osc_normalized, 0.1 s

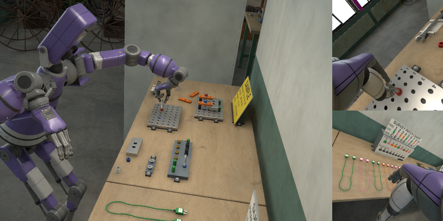R 375 -406 318, 0 0 -100, 92 -38 0, 96, tips 15 -12 123, 21 106 124, 4 106 125, -13 107 122. L 449 482 88, 0 -1 -100, 99 -15 0, 7, tips 15 -31 124, 15 -63 125, 6 -43 74, -10 -40 66. Base. Camera 939 -1139 954, -24 84 -48, 95 31 7

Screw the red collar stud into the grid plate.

[0.000, 0.000, 0.000, 0.000, 0.000, 0.000, -1.00, 0.000, 0.000, 0.000, 0.000, 0.000, 0.000, 0.000, 0.000, 0.000, 0.000, 0.000, 0.000, 0.000, -0.001, 0.007, 0.000, 0.000, 0.000, 0.97, 0.000, 0.000, 0.000, 0.000, 0.000, 0.000, 0.000, 0.000, 0.000, 0.000, 0.000, 0.000, 0.000, 0.000, 0.000]
